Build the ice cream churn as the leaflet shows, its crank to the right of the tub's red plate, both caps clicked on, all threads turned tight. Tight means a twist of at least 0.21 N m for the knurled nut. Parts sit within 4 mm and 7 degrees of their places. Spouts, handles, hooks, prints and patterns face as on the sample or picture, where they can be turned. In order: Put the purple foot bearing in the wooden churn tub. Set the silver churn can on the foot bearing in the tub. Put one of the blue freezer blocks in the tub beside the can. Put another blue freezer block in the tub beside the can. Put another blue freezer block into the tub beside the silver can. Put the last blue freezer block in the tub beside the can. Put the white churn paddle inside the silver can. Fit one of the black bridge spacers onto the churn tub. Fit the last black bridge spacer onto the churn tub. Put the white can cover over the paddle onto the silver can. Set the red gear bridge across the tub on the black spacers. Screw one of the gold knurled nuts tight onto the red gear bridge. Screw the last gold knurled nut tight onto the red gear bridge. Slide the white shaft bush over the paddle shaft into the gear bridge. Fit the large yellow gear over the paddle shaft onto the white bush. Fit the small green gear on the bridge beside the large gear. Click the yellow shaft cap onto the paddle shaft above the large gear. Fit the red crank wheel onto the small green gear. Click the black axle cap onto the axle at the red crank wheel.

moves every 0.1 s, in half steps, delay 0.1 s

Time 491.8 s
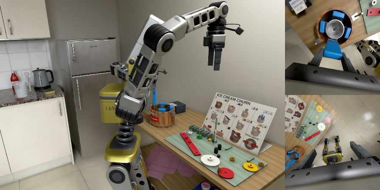C518 R572540456500600500487500401110e513509422 L520614625500600500486500401054e451564603

hold
hold
L498502500
L498508502498500500500
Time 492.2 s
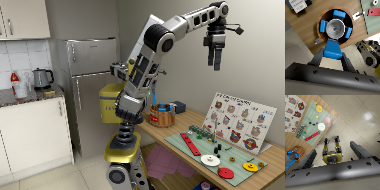C518 R572540456500600500487500401110e513509422 L519614625500600500487500401054e451565603

L496520502
L496534502498500500500
L498548502
L500554502
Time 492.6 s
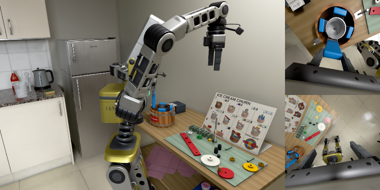C518 R572540456500600500487500401110e513509422 L518620626500600499487499401054e450566603

L500550500e504518504
L500542498
L500530498
L500518500
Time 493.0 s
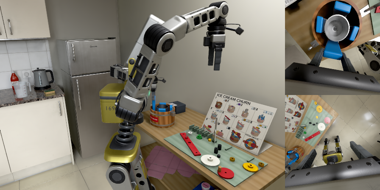C518 R572540456500600500487500401110e513509422 L518631626500600499487499401054e450569603

L502510500
L500506500
hold
hold
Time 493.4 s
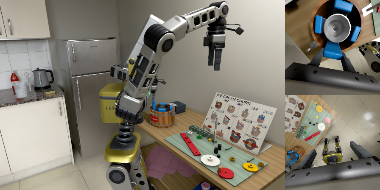C518 R572540456500600500487500401110e513509422 L518634626500600499487499401054e451569604

hold
L500506500
L500516500
L500528500
L500540500
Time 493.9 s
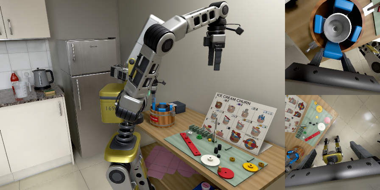C518 R572540456500600500487500401110e513509422 L518635626500600499487499401054e451569604

L500544500
L500544500e509514507
L500538500e509514507
L500528500e506510505
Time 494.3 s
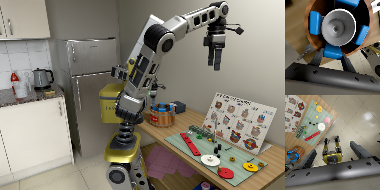C518 R572540455500600500487500401110e513509422 L518645626500600499487499401054e452571605

L500516500
L500506502
L500502502
hold
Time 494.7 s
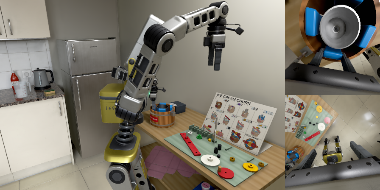C518 R572540455500600500487500401110e513509422 L518649625500600498487498401054e453573606

hold
L500502502500500500510
L500502502500500500507
hold
hold
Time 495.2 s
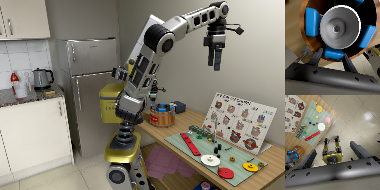C518 R572540455500600500487500401110e513509422 L519649626500600498487498401061e453573606

L500496500
L500484500
L500466498
L505448494
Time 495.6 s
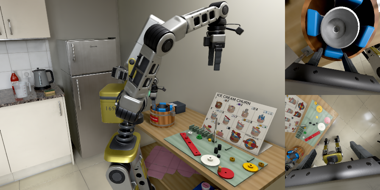C518 R572540456500600500487500401110e513509422 L519647626500600498487498401061e453572606

L517440486500502500500e502492500
L533442471e513498509
L550454456500504500500
L563470445
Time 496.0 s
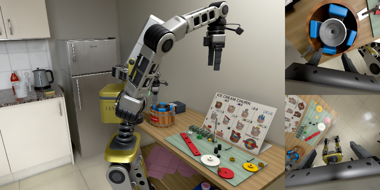C518 R572540456500600500487500401110e513509422 L524634621500600499485499401061e453570606

L572480436500504502500
L576484435500504500500e573504539
L576484435500504500500e581510537
L576484433500504500500e585514536
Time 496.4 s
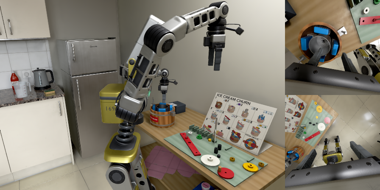C518 R572540455500600500487500401110e513509422 L540630607499600499482499402061e466569613

L576488433500504500469e598510529
L576492435500504500500e600514523
L576496435500504500500
L576496435500504498500
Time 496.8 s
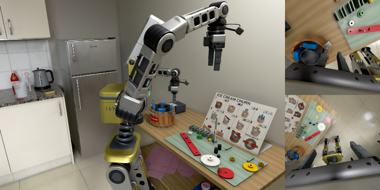C518 R572540456500600500487500401110e513509422 L557627592499600500479499402030e488572620

L576498433500504498500
L576498433500506500500
L578498433500506500500
L578496433
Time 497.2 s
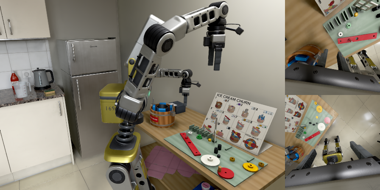C518 R572540456500600500487500401110e513509422 L574626577499600500476500403030e512576619

L576496433500504498500
L576498435500506498500
L576498433
L576496433500504500500e583498443
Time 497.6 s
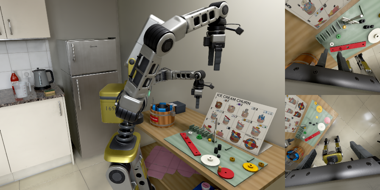C518 R572540456500600500487500401110e513509422 L593626560500600500473500404030e540580607

L576498435500506500500
L576498435500504498500
L566504442500504498500
L552512455
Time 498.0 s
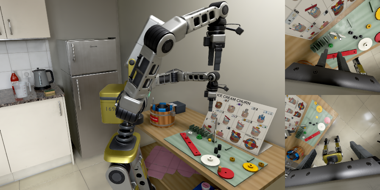C518 R572540456500600500487500401110e513510422 L608625547499600500470500405030e553579596

L537514471
L520514484
L507510493
L502506498
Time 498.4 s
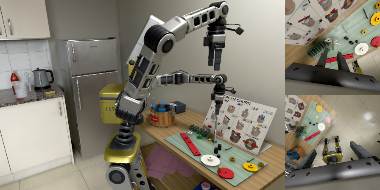C518 R572540456500600500487500401110e513510422 L614628541499600500469500405030e559580587

hold
L500500502500502500500
hold
hold
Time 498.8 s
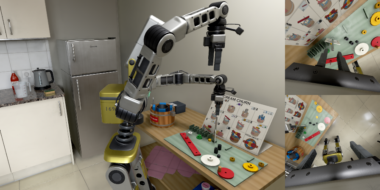C518 R572540456500600500487500401110e513510422 L615629541500600500468500405030e560581587

L500504500
L500510500
L498520500
L498528500
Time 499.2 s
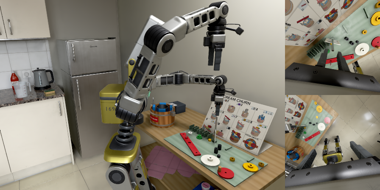C518 R572540455500600500487500401110e513510422 L615630541500600500468500405030e559581587

L498532500
L498534500
L498534500
L500528500
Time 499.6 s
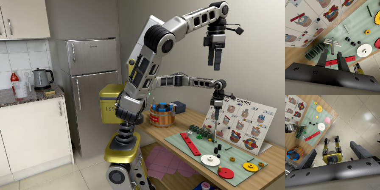C518 R572540456500600500487500401110e513510422 L614637541500600500468500405030e559584587

L500520500
L500512500
L500506500
hold
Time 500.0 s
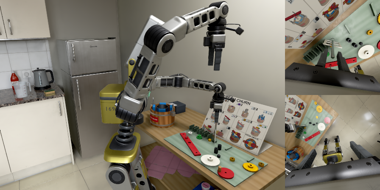C518 R572540456500600500487500401110e513510422 L614641541500600500468500405030e559586587

hold
L498500500500500500470
hold
L500502500
hold
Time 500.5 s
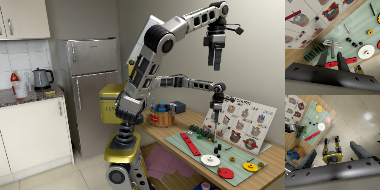C518 R572540456500600500487500401110e513510422 L614642541500600500468500405030e559586587

hold
hold
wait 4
L500488500
L500472500
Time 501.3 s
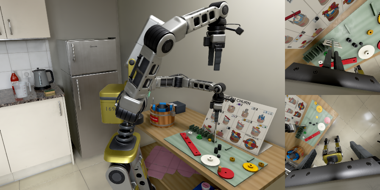C518 R572540456500600500487500401110e513510422 L614642541500600500468500405009e559586587

L497452506500498500500
L495436516500496500500
L487434535500492500500
L477440554500486500500
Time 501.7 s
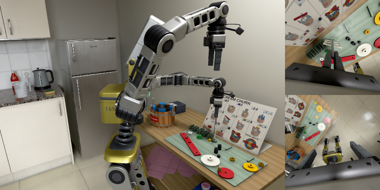C518 R572540455500600500487500401110e513510422 L613632543500600500469500405009e558582589

L469454576500480500500
L462466589500478500500
L457470595500476500500
L453470594500476500500
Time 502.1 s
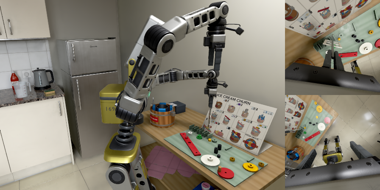C518 R572540456500600500487500401110e513510422 L607622558500600500483500402009e549579600

L449470592500476500500
L448470588500476500500
L442470585500474500500
L436470583500474502500
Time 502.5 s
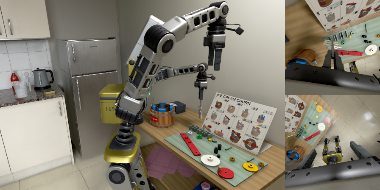C518 R572540456500600500487500401110e513510422 L596615579501600500501500400009e533577611

L433468578500476502500
L429468572500476500500
L424470567502474500500
L418470565500474500500
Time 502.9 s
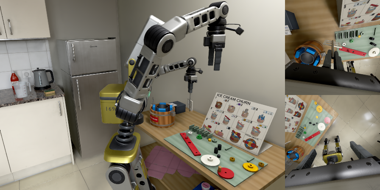C518 R572540456500600500487500401110e513510422 L581608597500600500521500402009e516575618

L414472560500474502500
L413476556500476502500
L411482552500476500500
L407490548500476500500e397484489
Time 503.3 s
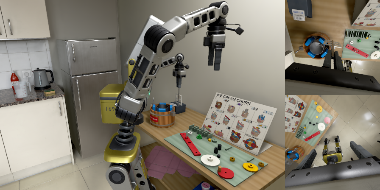C518 R572540456500600500487500401110e513510422 L562602610500600500540500408009e496575621

L408502544500476500500e394464478
L414514540500478502500e398452469
L433524530500484502500e417448464
L456528520502490500500e448468473
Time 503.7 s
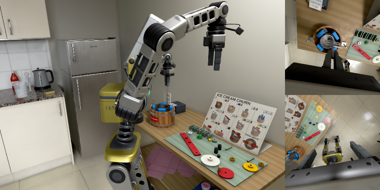C518 R572540455500600500487500401110e513509422 L540603621500600499557500418009e469565614

L477526512502494500500e471490485
L491522505
L498512500
hold
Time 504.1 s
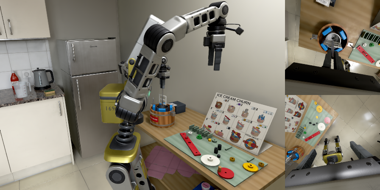C518 R572540456500600500487500401110e513509422 L536608624500600500560500420009e465564612

hold
L500500500
hold
L500502498
L500506498498500500500
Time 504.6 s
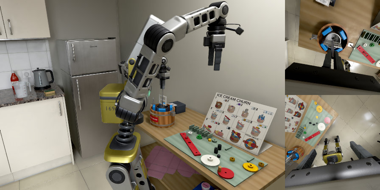C518 R572540456500600500487500401110e513509422 L536609623500600500560500420009e465564612

L498510496
L498514496
L500514498
L500514498
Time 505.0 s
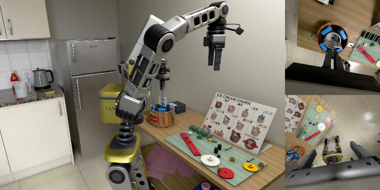C518 R572540456500600500487500401110e513509422 L535612623500600499560500420009e465564612

L500510500
L500506500
hold
hold
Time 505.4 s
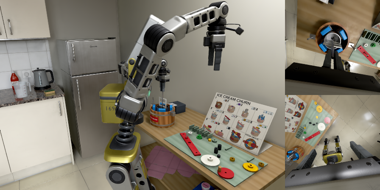C518 R572540456500600500487500401110e513509422 L536614623500600499560500420009e464564612

hold
L500508500
L500518500
L500532500
L500546500
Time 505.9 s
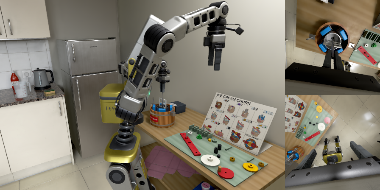C518 R572540456500600500487500401110e513509422 L536616623500600500560500420009e464564612

L500552500
L500554500e502508502
L500548500e506512505
L500540500
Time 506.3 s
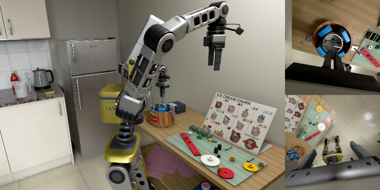C518 R572540456500600500487500401110e513509422 L535627623500600500560500420009e465565612

L500530500
L500522500
L500512500
L500506500
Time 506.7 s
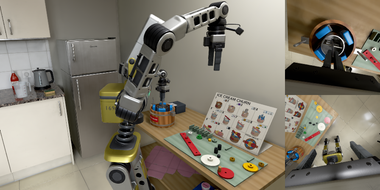C518 R572540456500600500487500401110e513509421 L536635623500600499560500420009e465566613

hold
hold
hold
L500500500500500500510
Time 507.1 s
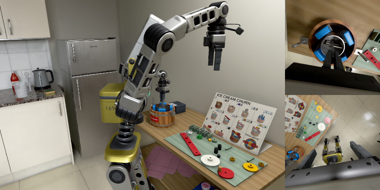C518 R572540456500600500487500401110e513509421 L536636623500600499560500420009e466566613

L500500500500500500504
hold
hold
L500500500500500500517
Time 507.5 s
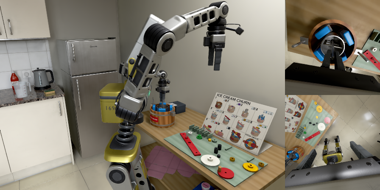C518 R572540456500600500487500401110e513509421 L536636623500600499560500420013e466566613

hold
hold
hold
L500494500
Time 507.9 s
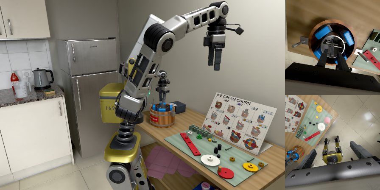C518 R572540456500600500487500401110e513509421 L536636623500600499560500420030e466566613

L500484500
L500468498
L503448494
L509444485500504500500e504498500
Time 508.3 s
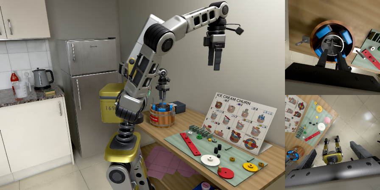C518 R572540456500600500487500401110e513509421 L536630622500600499560500420030e465566612

L523454470500510500500e515504507
L538474453500514500500e533504515
L550498438500518500500e550504521
L555514427500522502500e560512526
